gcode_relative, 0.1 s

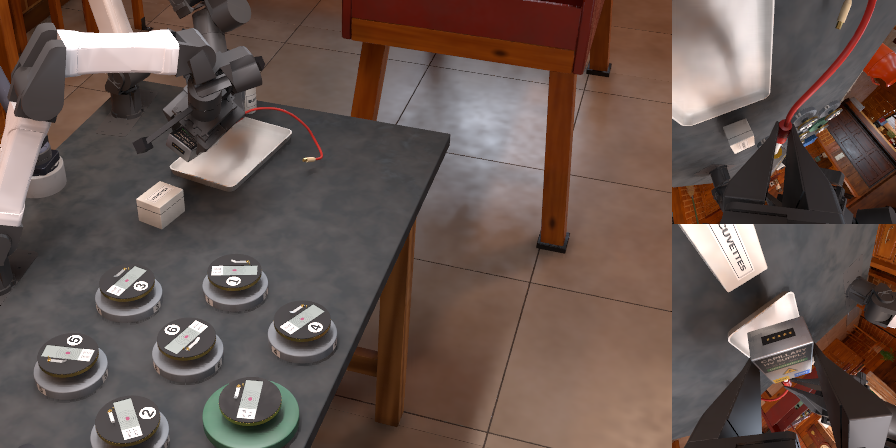R 308 8 140, -26 60 -76, -81 29 51, 57. L 362 146 124, 30 -64 -70, 77 -27 58, 12. Camera 906 -1489 1115, -17 79 -59, 98 22 1

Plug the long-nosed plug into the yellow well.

T1 G91 G1 X-0.3 Y0.5 Z0.0 A0.1 B0.1 C0.1 S46.7
T2 G91 G1 X-2.3 Y-3.9 Z-0.3 A0.0 B0.4 C0.0 S2.5
